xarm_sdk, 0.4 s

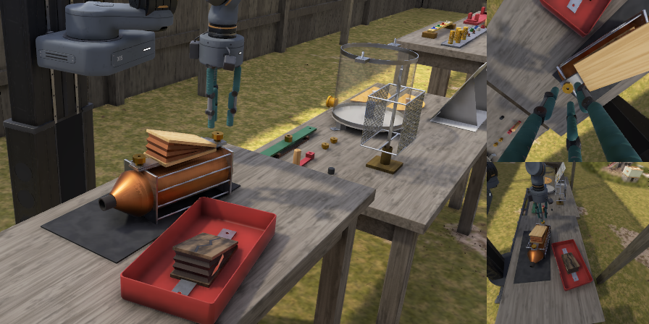R 468 -76 178, 0 0 -100, -20 -98 0, 40. Base. Camera 994 -1246 638, -33 85 -40, 92 39 6
arm.set_servo_cartesian([467.9, -75.5, 178.4, -179.9, -0.2, -11.3])
arm.set_gripper_position(263)
base.move(0.0, 0.0, 0.0)

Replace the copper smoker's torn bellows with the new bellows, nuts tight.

arm.set_servo_cartesian([468.8, -75.8, 249.8, -179.6, -1.8, -10.9])
base.move(0.0, 0.1, 0.0)
